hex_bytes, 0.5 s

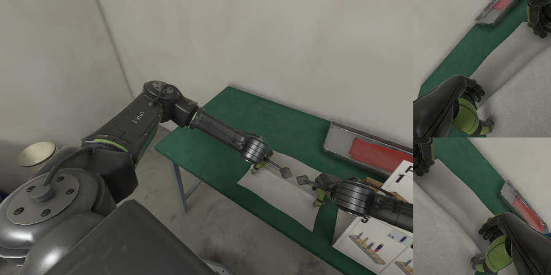R 382 568 259, 6 100 -2, 47 -1 88, 45, tips 14 14 125, 21 77 126, 4 73 126, -13 73 121, -28 74 109. L 206 568 379, -5 100 5, -68 0 -74, 49, tips 15 -13 125, 21 -81 126, 4 -73 125, -12 -75 122, -27 -77 109. Base. Camera 583, 0 73 69, 100 0 0

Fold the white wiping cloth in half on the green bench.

8077D380A800800800E6A8199677C180274E7E58007797E780179A8008017917FF80582B80B800800800D1A80F70E7C47FE8B17E78018567E380081D8007FF829808800800800
